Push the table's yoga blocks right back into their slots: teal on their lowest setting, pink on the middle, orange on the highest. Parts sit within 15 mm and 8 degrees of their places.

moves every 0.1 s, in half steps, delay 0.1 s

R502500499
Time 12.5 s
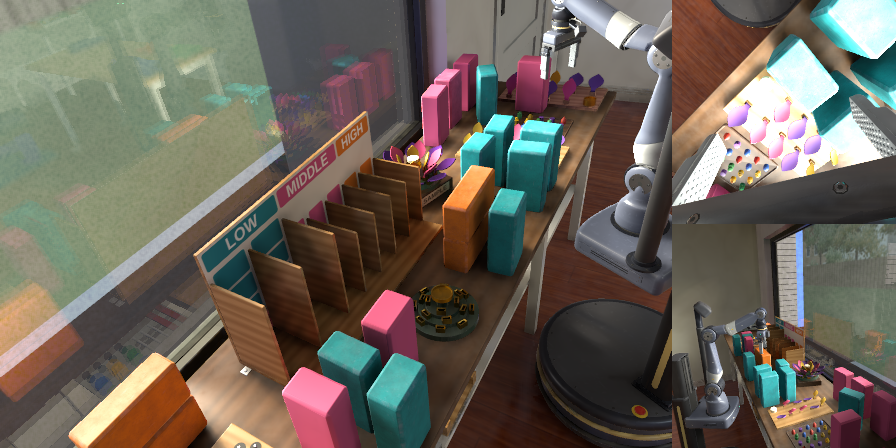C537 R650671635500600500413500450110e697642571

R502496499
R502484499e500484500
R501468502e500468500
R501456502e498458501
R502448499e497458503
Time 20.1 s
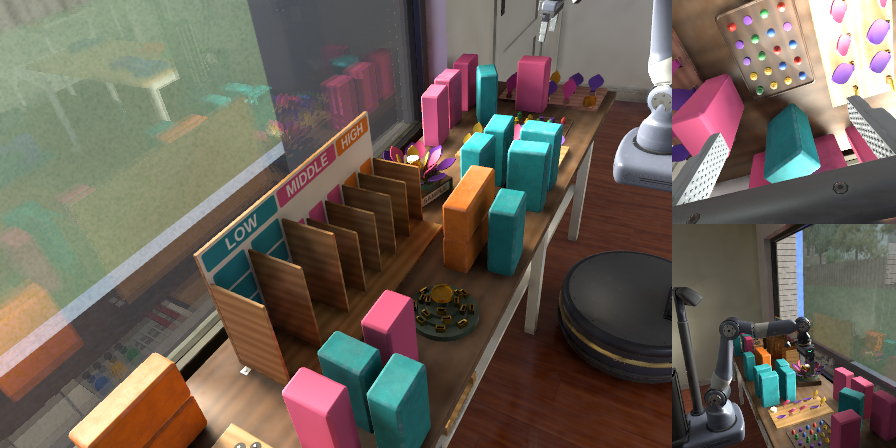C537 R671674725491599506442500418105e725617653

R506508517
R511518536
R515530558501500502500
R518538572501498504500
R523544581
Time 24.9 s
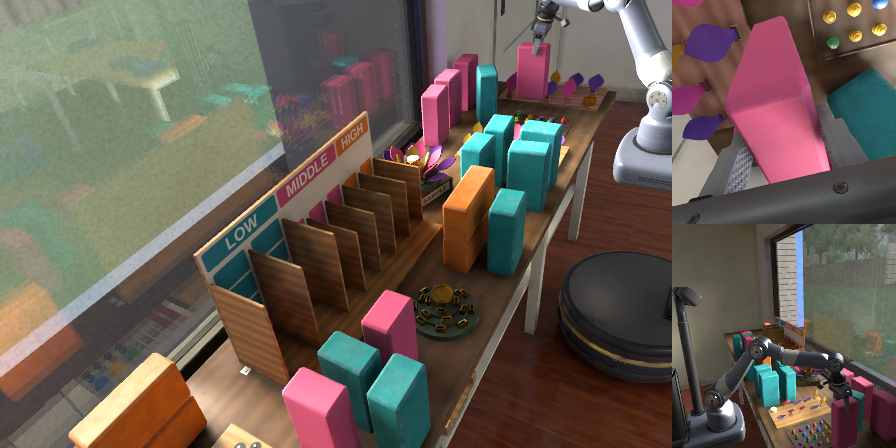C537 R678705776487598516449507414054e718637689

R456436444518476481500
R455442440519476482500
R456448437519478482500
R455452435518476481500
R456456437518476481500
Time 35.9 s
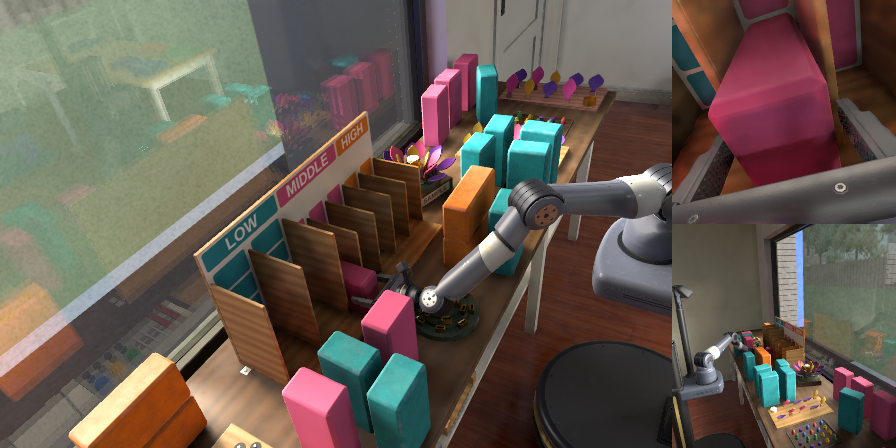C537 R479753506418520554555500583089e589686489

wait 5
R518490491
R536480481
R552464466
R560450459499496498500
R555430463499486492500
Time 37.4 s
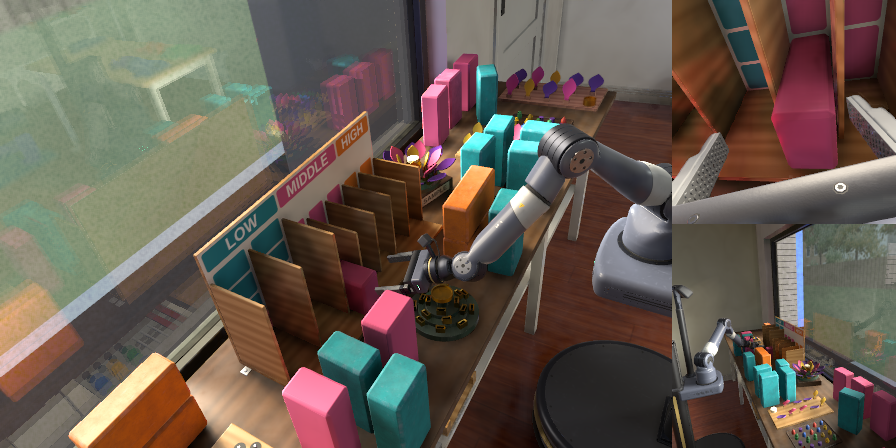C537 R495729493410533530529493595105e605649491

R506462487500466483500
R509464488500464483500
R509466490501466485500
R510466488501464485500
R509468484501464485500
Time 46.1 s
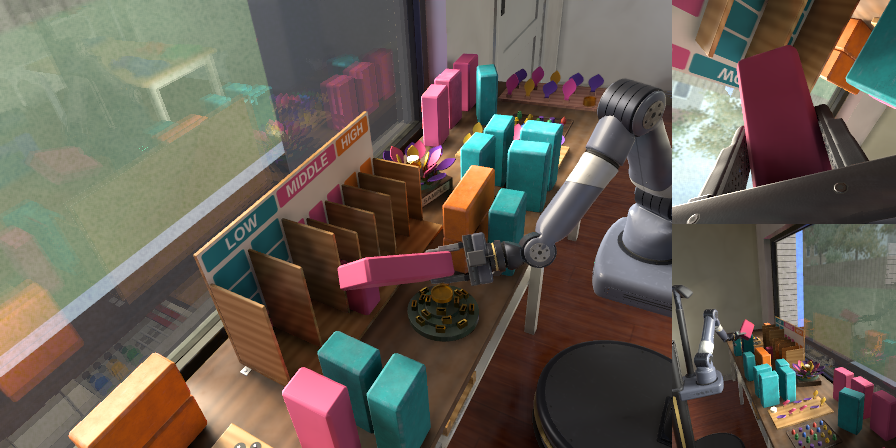C537 R522701463402516512501564423055e629630484

R504514516475524490500
R504514516474524488500
R504516516472524489500
R505516515473524491500
R506516517475526490500
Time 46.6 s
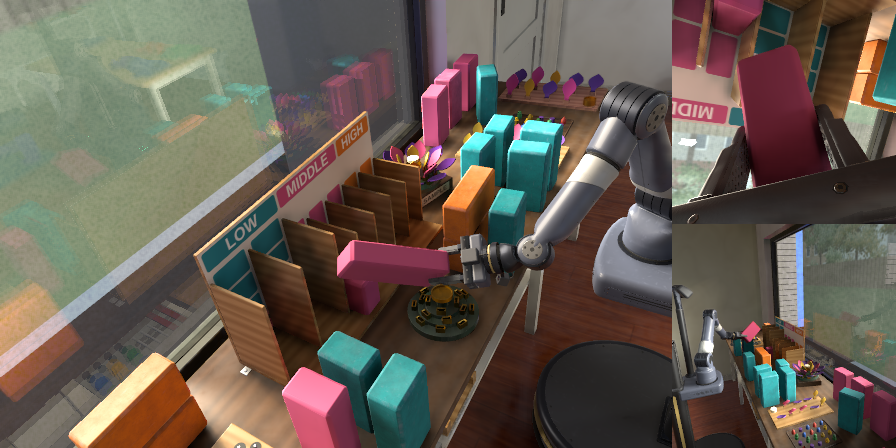C537 R523705466408530527489545411054e630630483

R504516518475526490500
R504514516473524491500
R504514516473524491500
R502514516475524490500
R502516518473524491500
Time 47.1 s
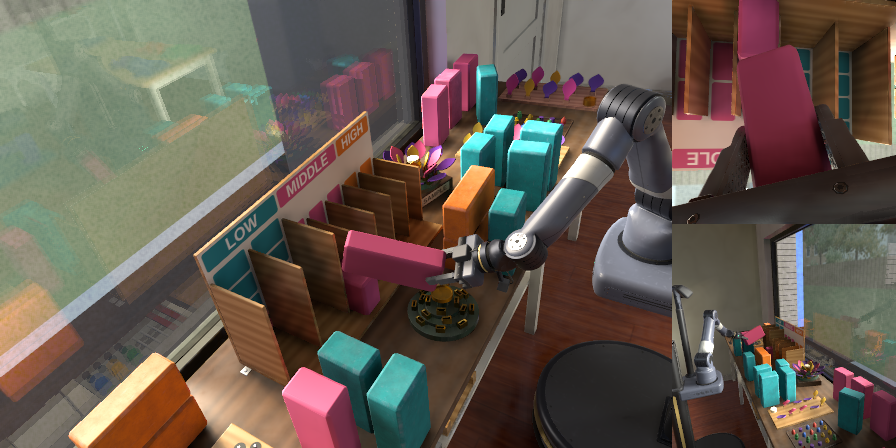C537 R523710470421548538470524408054e628631482

R502516518473524491500
R501514519475524490500
R496514518475524490500
R496514518476524492500
R497510516481518494500
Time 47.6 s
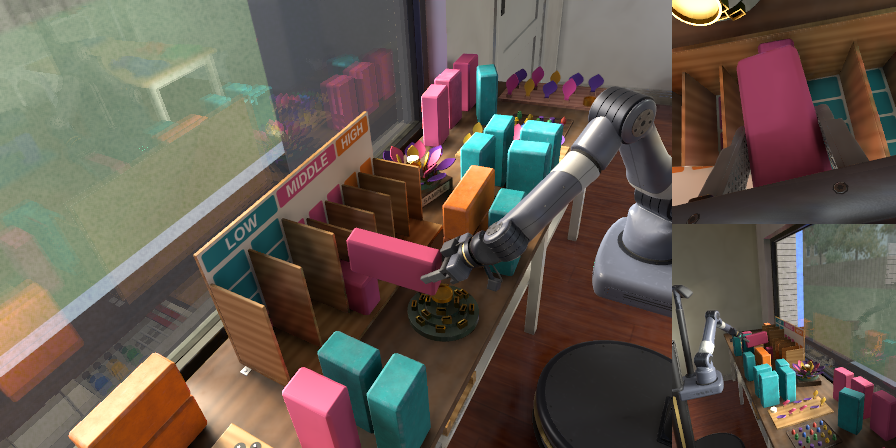C537 R523716476438567541449504414054e624633484

R497504510488510496500
R500500506494504500500
R501498504498502501500
hold
R502498499
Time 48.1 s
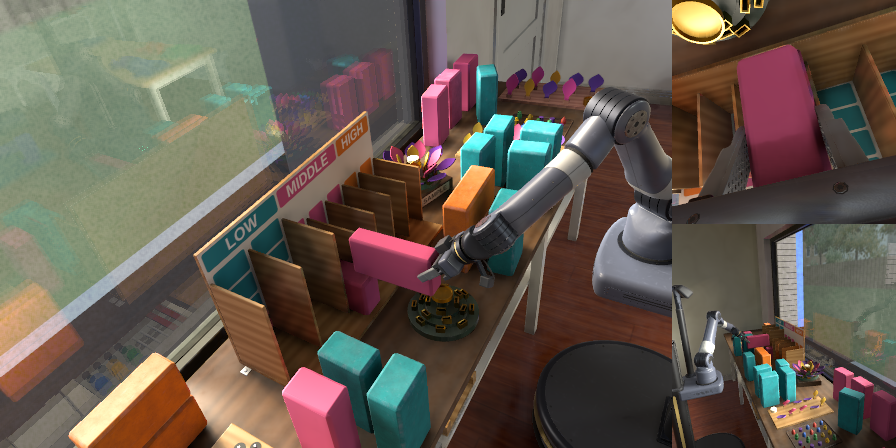C537 R522717477441571539444500417054e623633485

hold
hold
hold
R501498504
hold
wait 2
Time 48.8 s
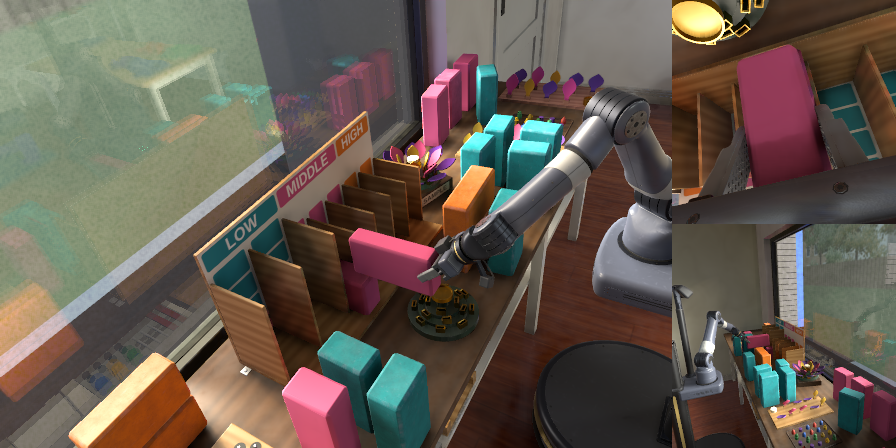C537 R522717477441571539444500417054e623633485

R494504506
R485510512501500502500
R476512517
R470510522499500503500
R463510528
R457506533
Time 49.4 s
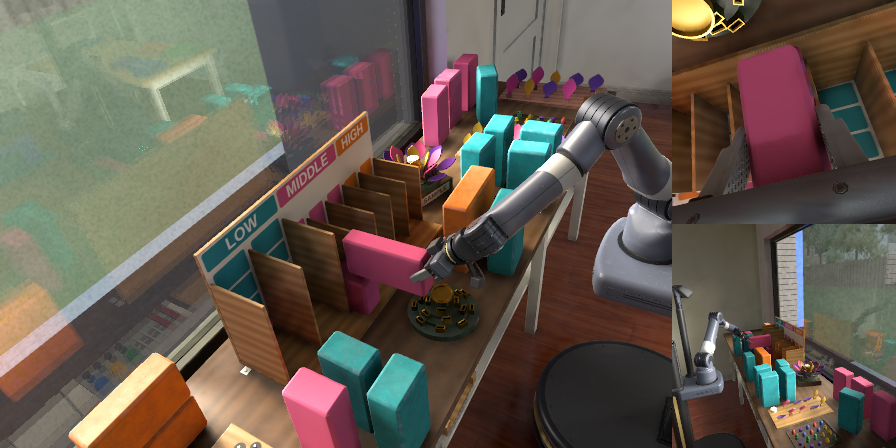C537 R517720481441570539444499417054e619636486

R444504539
R434504545
R429504551
R431502551
R431502551
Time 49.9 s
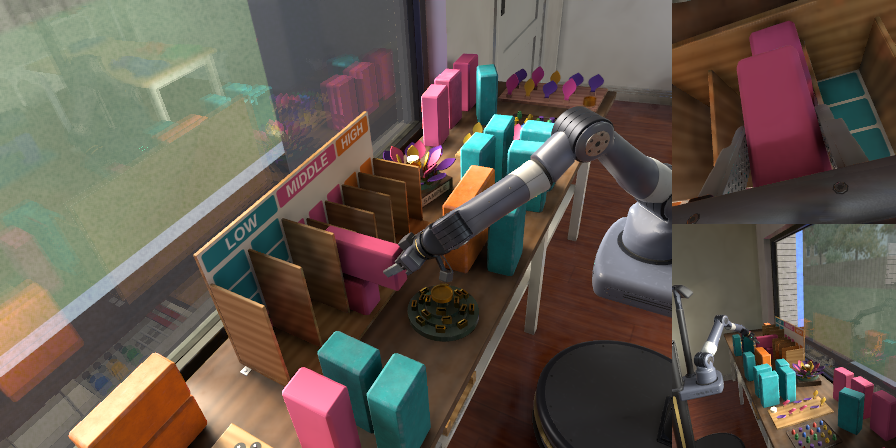C537 R500722492441571539444499417054e609645491

R432504548
R437504544
R451506535
R471506521
R486504509501500502535
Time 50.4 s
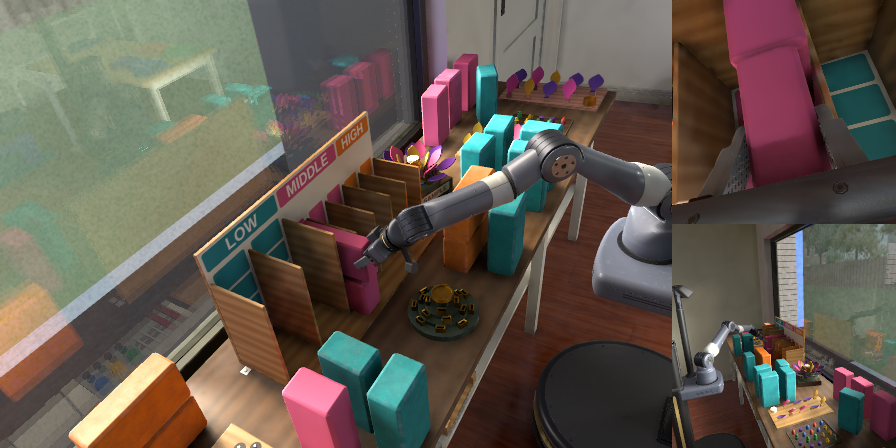C537 R482724504441571539444499417054e597659496

R498502505
hold
R503500501
hold
hold
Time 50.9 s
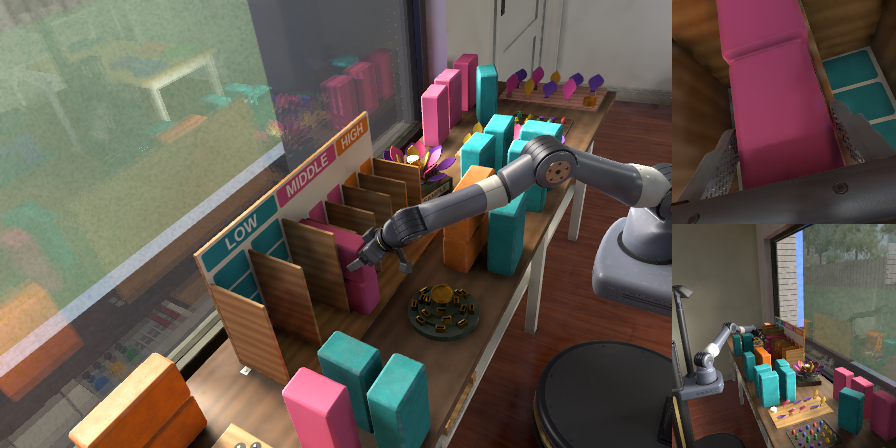C537 R480725505440570539444499417083e596662496

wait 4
R504496499
hold
hold
hold
R516490492
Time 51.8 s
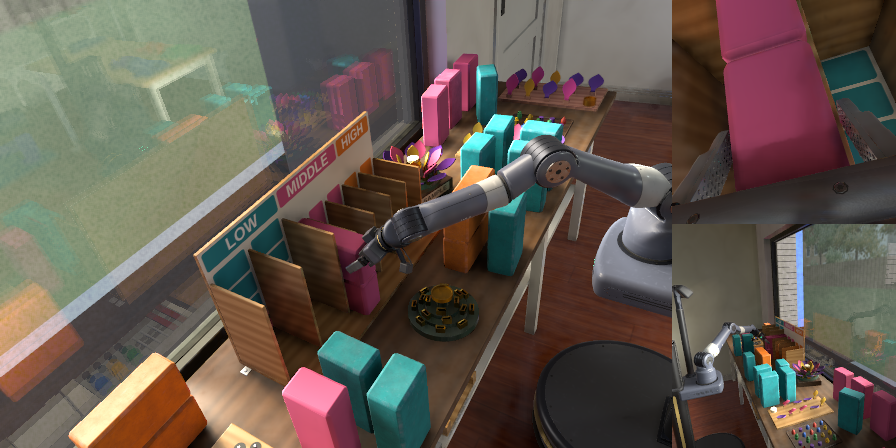C537 R480725505440570539444499417089e596662496

R534484481
R555472469
R569468467499500503500
R571466485495500510500
R568470511492500518516
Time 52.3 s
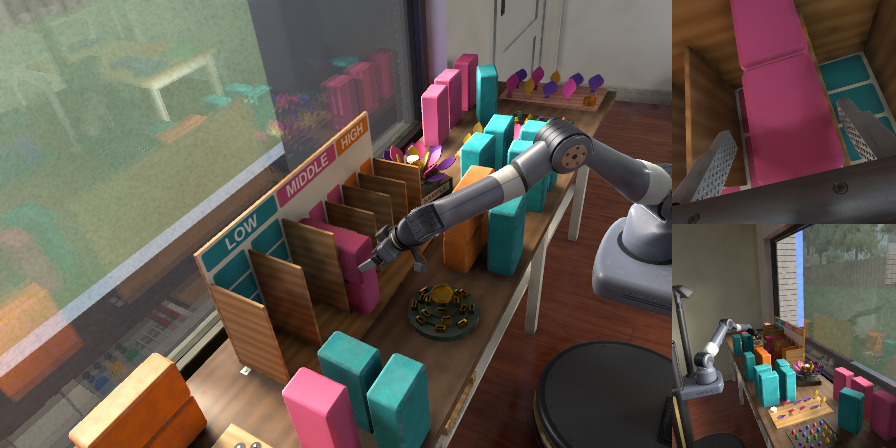C537 R492719498439569539445497417089e607646494

R561474544487500524500
R552476568482500528500
R544476586480500526500
R537476591479500525500
R533476590480500522500
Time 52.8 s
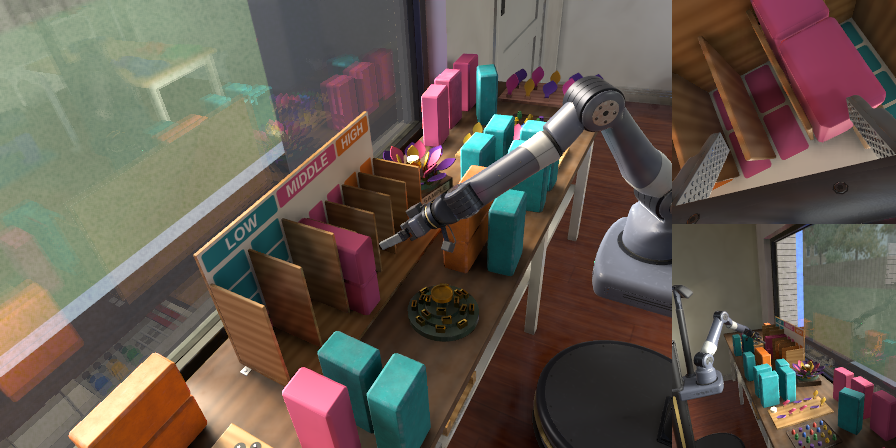C537 R505713512425559530448475418105e620632503

R530474587479500518500
R525476574481500513500
R517480553488500507500
R513480542489500506500
R512476545490500508500
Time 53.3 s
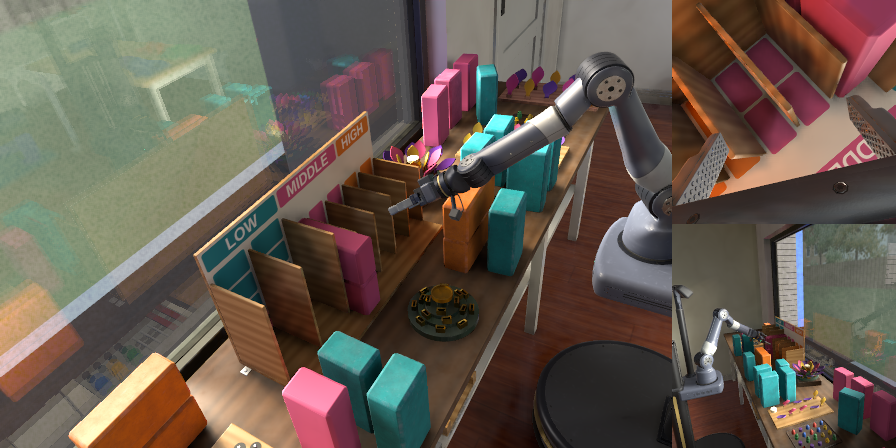C537 R512706534417552520454453425105e629626516

R519472559485502505500
R525466576480502503500
R525470568483502500500
R520478550488504496500
R511488526494504496500
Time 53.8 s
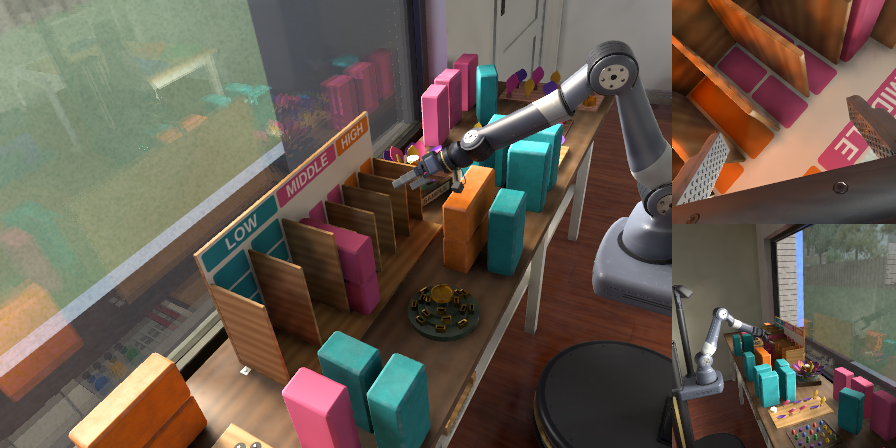C537 R517700549415551513455442432105e635623522

hold
hold
hold
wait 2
R503500501
hold
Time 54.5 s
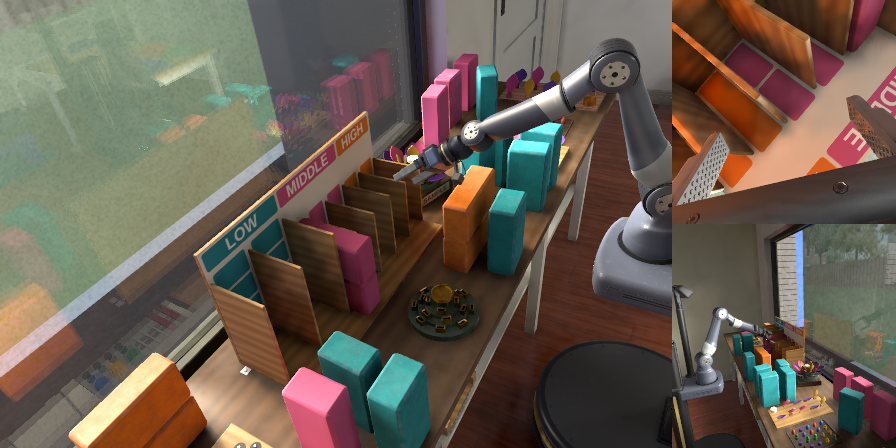C537 R518698552416553513452442434105e636623523

hold
hold
B500498500
B501491500
R503498501 B503481501
R504498505498500501500 B506469501
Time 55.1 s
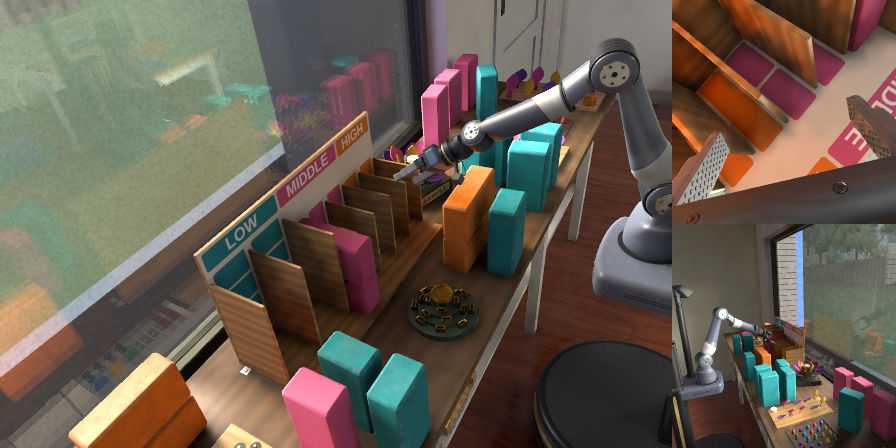C537 R519699553416553514452442434105e636623524

B508459501
B508451502
B509444502
B510439502
B511437502
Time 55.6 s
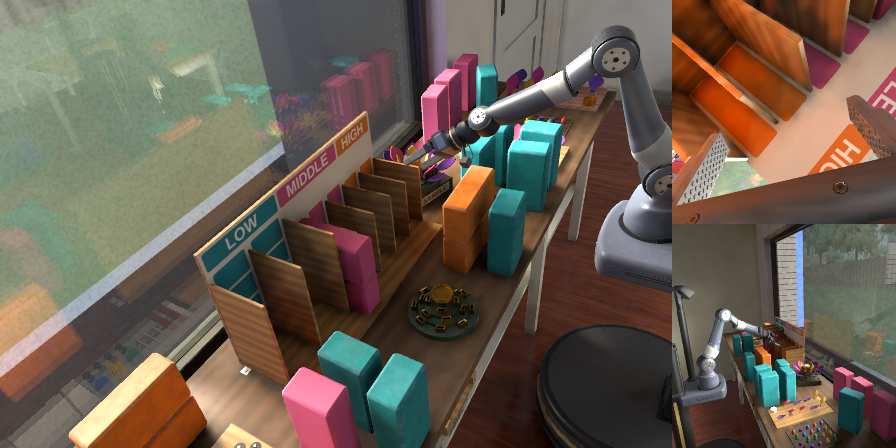C537 R530698577416553513453441434105e649623552

B511437503
B511437503
B510440502
B509448501
B508455501
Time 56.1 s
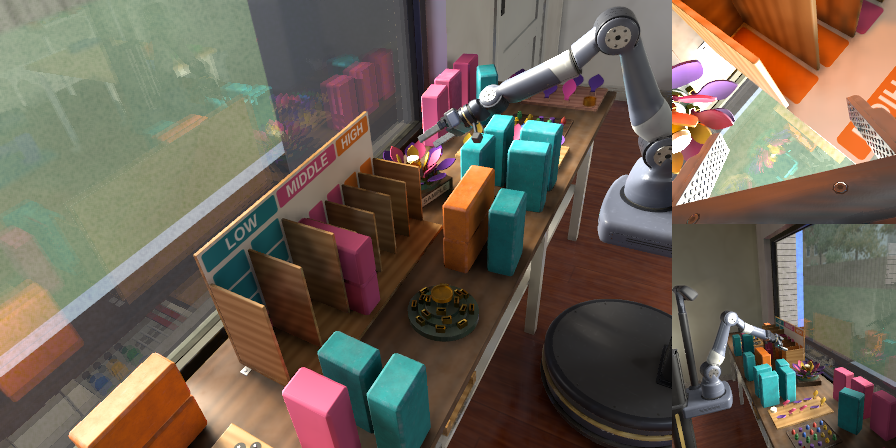C537 R543699605416553512453441434105e661623577

B507463502
B504474501
B502486500
B501493500
B502493500
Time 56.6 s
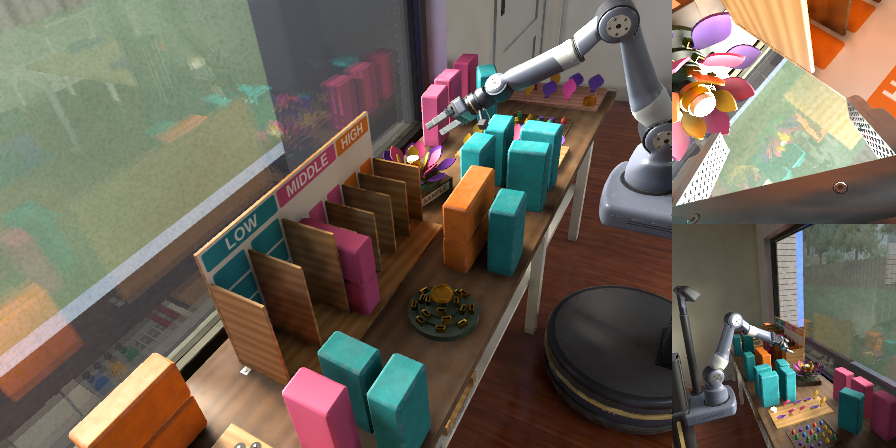C537 R550698621416553511454441434105e668623593

B505485500
B507475500
B509466500
B512458500
B514451500
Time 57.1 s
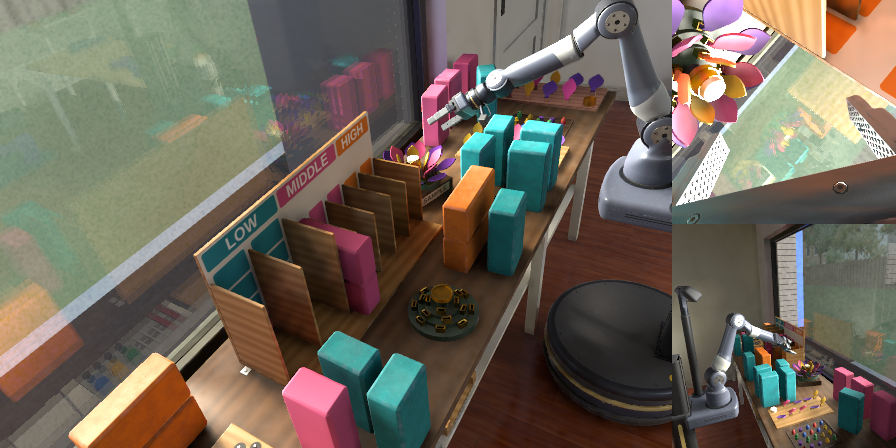C537 R554698633416553512453441434105e673623608

B515446500
B516440500
B517437500
B518435500
B518434500
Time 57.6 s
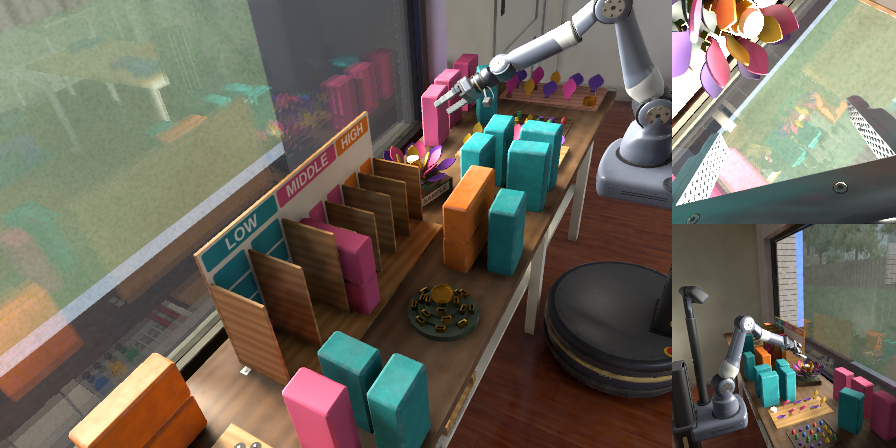C537 R564698664416553512454441434105e684623640

B518435500
B517439500
B516441500
B515445500
B514452500
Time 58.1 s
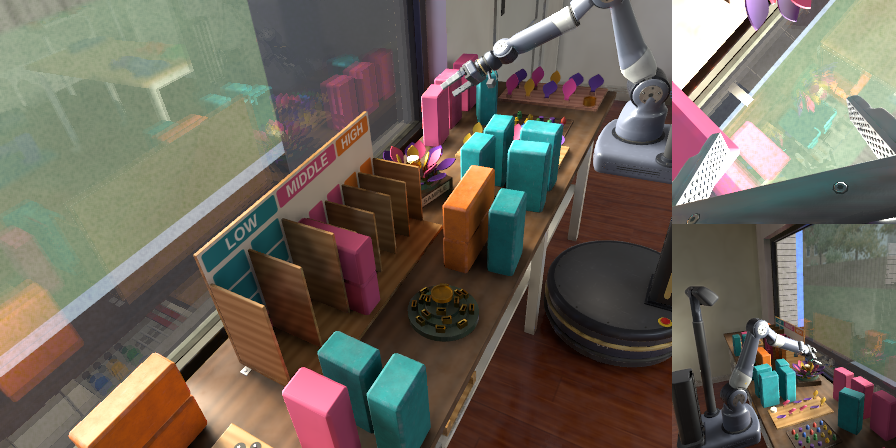C537 R574699695416553512454441434105e693623667

B512459500
B509466500
B507474500
B504485500
B502494500
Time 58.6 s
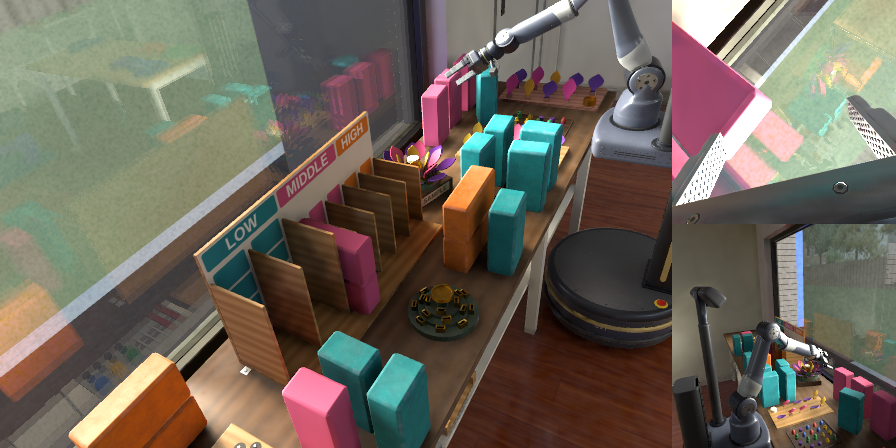C537 R582698717416553511454441434105e700623688

hold
hold
hold
hold
R514502521494502496500
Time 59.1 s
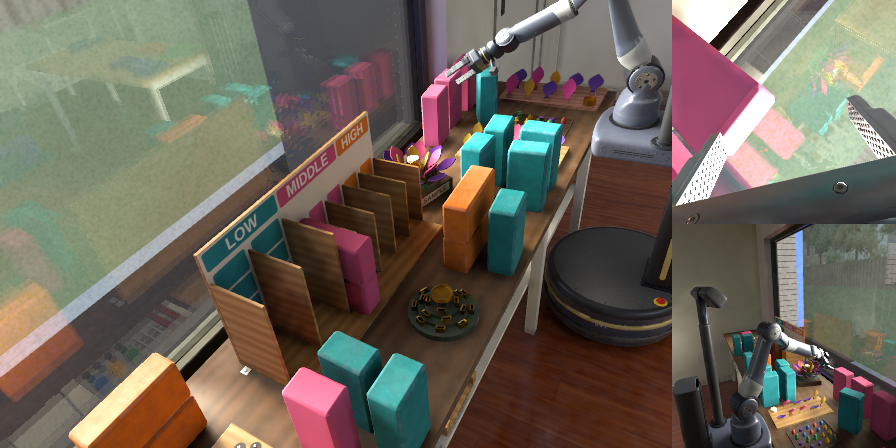C537 R582699717416553512454441434105e700623690

R525506540488506490500
R537510561481510483500
R545512571479512478500
R548510574478514474500
R547506566480516473500
